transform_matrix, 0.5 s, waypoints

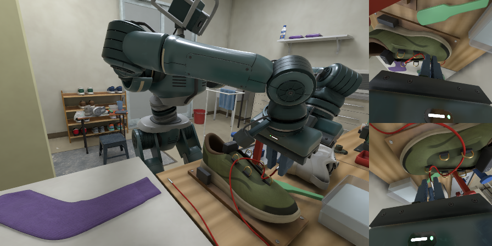R 565 -80 924, -11 40 -91, -99 2 13, 16. L 565 -43 925, -13 -42 -90, 99 0 -14, 5. Base. Camera 722 -453 1129, -77 55 -31, 57 82 5
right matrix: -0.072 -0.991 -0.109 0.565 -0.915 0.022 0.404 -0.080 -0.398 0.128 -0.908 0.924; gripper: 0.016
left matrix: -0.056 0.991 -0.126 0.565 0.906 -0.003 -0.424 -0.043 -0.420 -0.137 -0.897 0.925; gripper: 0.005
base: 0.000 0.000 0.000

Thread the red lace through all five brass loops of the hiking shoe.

right matrix: -0.072 -0.991 -0.109 0.565 -0.908 0.020 0.418 -0.075 -0.413 0.129 -0.902 0.919
left matrix: -0.052 0.990 -0.133 0.565 0.912 -0.007 -0.411 -0.042 -0.408 -0.143 -0.902 0.926; gripper: 0.000
